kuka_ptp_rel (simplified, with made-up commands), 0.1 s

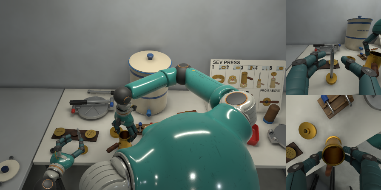R joints 88 28 -73 107 80 -91 -111, 358 28 108, 1 0 -100, -89 -45 0, 47, tips 0 -33 145, 12 31 146, -12 31 146. L joints -6 23 14 122 -88 47 -151, 417 238 136, 75 -66 -10, -66 -75 -1, 38, tips 0 28 145, 12 -27 147, -12 -27 147. Torso joints 469. Base. Camera -262 311 906, 66 -40 -64, -51 -86 1

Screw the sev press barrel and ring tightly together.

R: PTP_REL {A1 0.08, A2 0.02, A3 0.07, A4 0.03, A5 0.10, A6 -0.07, A7 0.02}
R: GRIP(47.2)
R: SET_thumb({thumb_x 0.0, thumb_y -2.2, thumb_z 0.0})
R: SET_index({index_x 0.0, index_y 1.2, index_z -1.0})
R: SET_middle({middle_x 0.0, middle_y 1.2, middle_z -1.0})
L: PTP_REL {A1 0.93, A2 -0.25, A3 -0.81, A4 -0.75, A5 -0.83, A6 -0.39, A7 0.10}
L: GRIP(38.3)
